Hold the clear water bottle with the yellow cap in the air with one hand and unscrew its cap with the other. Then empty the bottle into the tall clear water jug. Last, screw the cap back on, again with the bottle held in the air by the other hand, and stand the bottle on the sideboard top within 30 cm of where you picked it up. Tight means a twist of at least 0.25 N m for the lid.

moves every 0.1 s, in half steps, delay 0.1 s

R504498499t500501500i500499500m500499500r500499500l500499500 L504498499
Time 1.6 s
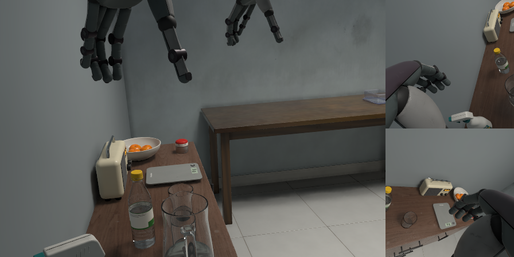C516 R540506465500600500422500562114t515476637i521609641m504609641r487610636l472611618e645490439 L485511360500600500578500438114t515524637i521391641m504391641r487390636l472389618e584492315

R493510504494498501500t500504502i500495500m500495500r500495500l500496502
R474526513486496502500t500505502
R450550523478494504500t500505502i500495500m500495500r500495500l500496502
R431570530470492505500t500506502i500500501m500501500r500497500 L502498501
R418584533465490509500t500510503i500497501m500499500
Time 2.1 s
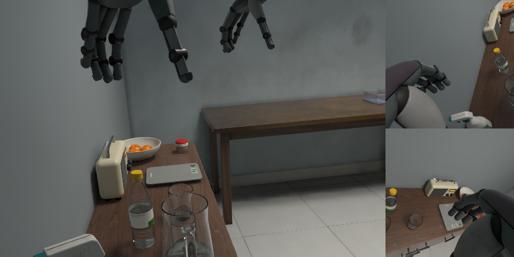C516 R535511467499600492420504560108t515481639i521603641m504604641r488604636l472606620e642491440 L485511360500600500578500438114t515524637i521391641m504391640r487390636l472389618e584492315

R411590533463490509500t500502501i500498500m500499500
R409592531464492511500t500505501i500495500m500496500
R411594531464494513500t500509502i500494500m500496500
R410596529465494515500i500494500m500496500
R412598527465496515500t500492498i500503499m500501500
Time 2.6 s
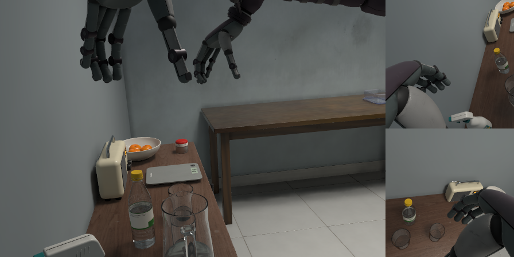C516 R513532472494593464416514552089t515494643i521596641m504600640r488603636l472605621e625498448 L485511360500600500578500438114t515524637i521391641m504391641r487390636l472389618e584492315

R411600525467496517500
R413602524468496519500
R415602522468496521500i500502500
R414604520468498521500
R416606517468498521500
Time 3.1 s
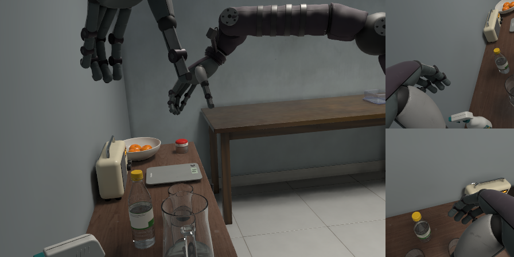C516 R496551476486582445412515546105t515482640i521602640m504602641r488603636l472605621e613507456 L485511360500600500578500438114t515524637i521391641m504391641r487390636l472389618e584492315

R417608515469498522500
R421610512469498524500
R423612507470498526500
R429614504470498526500
R434614500470498528500
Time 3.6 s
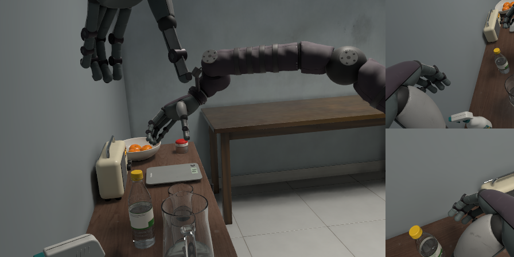C516 R477575477475563427409510540106t515482640i521602641m504602641r488603636l472605621e598531469 L485511360500600500578500438114t515524637i521391641m504391641r487390636l472389618e584492315

R446606497472498526500
R457596492475498525500
R471580491481498521500
R482564488486500516500
R492542492490500511500
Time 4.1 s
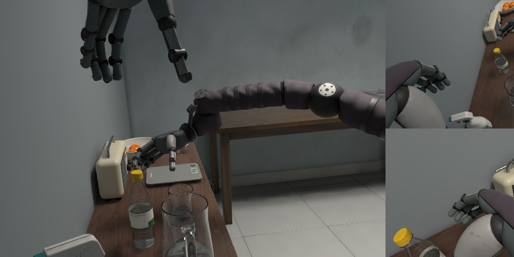C516 R467592476468547418407502537106t515482640i521602641m504602641r488603636l472605621e591549475 L485511360500600500578500438114t515524637i521391641m504391640r487390636l472389618e584492315

R497522495
hold
hold
hold
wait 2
R504498499
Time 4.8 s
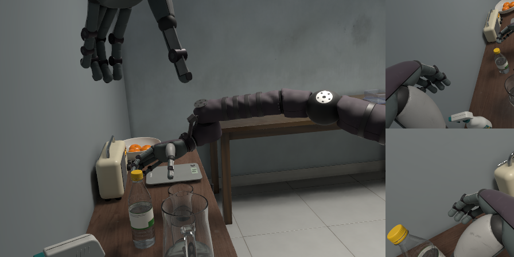C516 R466596475466543416407500537106t515482640i521602641m504602641r488603636l472605621e591555476 L485511360500600500578500438114t515524637i521391641m504391641r487390636l472389618e584492315

R506496499
R506496499
hold
hold
R501498496i500499500m500499500r500499500
R495504479500494500500t500511500i500489500m500489500r500489500l500489500
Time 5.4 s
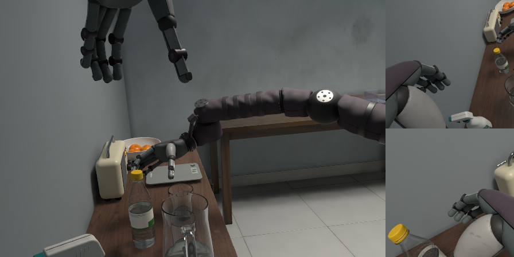C516 R466596475466543416407500537106t515482640i521602641m504602641r488603636l472605621e591554476 L485511360500600500578500438114t515524637i521391641m504391641r487390636l472389618e584492315

R485512458500488500500t500507502i500496501m500498500r500494500l500494500
R475524436500484500500t500501499i500497500m500497500l500498499
R473534426499482502500t500502499i500496500m500496500r500497500l500498499
R475544428499486502500t500501499i500497500m500495500
R482550438500490500500t500504500i500496500m500496500
